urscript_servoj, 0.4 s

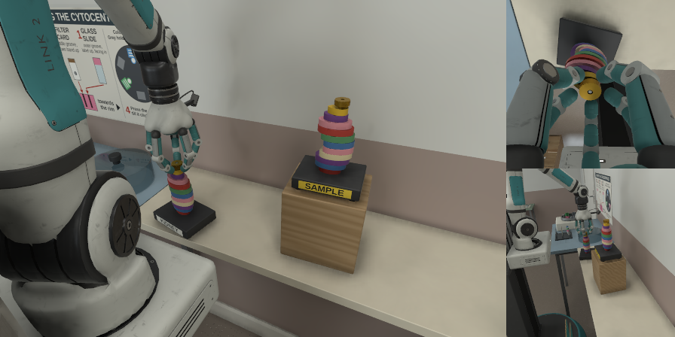R joints -24 -3 132 0 50 166, 389 146 177, 0 0 -100, -79 -61 0, 34, tips 0 -25 147, 23 -8 146, 15 20 147, -14 20 147, -24 -8 147. Torso joints 637. Camera -78 -296 523, 76 40 -51, 45 -89 -3
servoj([-0.4152, -0.0442, 2.3124, -0.0008, 0.8696, 2.9050])
rq_move(200)
set_thumb([0.000, -0.025, 0.147])
set_index([0.023, -0.008, 0.146])
set_middle([0.015, 0.020, 0.147])
set_ring([-0.014, 0.020, 0.147])
set_little([-0.024, -0.008, 0.147])
set_torso([0.637])

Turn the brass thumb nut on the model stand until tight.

servoj([-0.4151, -0.0495, 2.3080, -0.0009, 0.8797, 2.6867])
rq_move(201)
set_ring([-0.015, 0.021, 0.147])
